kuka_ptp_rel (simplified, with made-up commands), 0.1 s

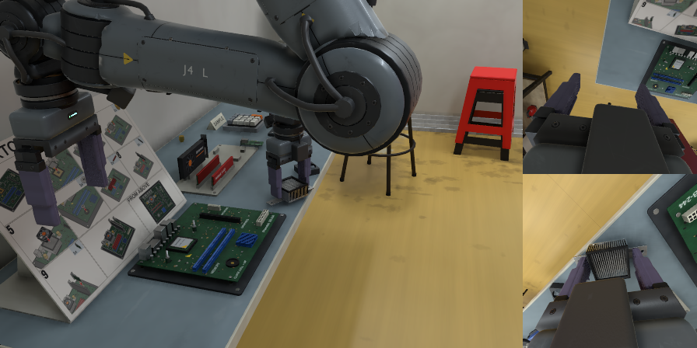R joints -43 43 -28 106 -10 -48 -86, 59 -289 30, 0 0 -100, 59 81 0, 72. L joints -38 6 -4 142 7 -103 0, 212 242 265, 0 0 -100, 0 -100 0, 94. Torso joints 714. Base. Camera -187 721 550, 27 -86 -42, -96 -27 -5

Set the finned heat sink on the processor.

R: GRIP(50.3)
